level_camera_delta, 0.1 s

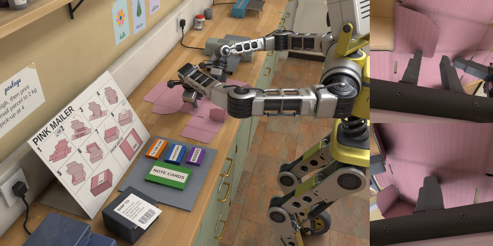R 117 846 1319, -25 78 -58, 21 62 75, 0. L 50 819 1242, 20 89 42, 37 -46 80, 30. Base. Camera 862, 0 60 80, 100 0 0

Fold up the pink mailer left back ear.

R502508499501500499500 L521505486495500502480
